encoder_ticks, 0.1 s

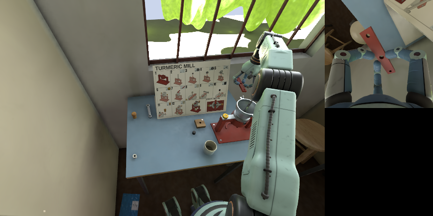R joints 45 58 32 10 84 -57, 477 -473 131, 1 5 -100, 98 19 2, 22, tips 0 -19 131, 21 12 132, -14 3 130. Torso joints 192. Base. Camera 49 182 676, 60 -22 -77, -35 -94 0
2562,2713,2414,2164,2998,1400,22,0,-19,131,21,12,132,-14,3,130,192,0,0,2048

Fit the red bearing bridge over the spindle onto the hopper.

2575,2580,2603,2167,2945,1366,7,0,-17,129,11,6,127,-8,5,127,192,0,0,2048
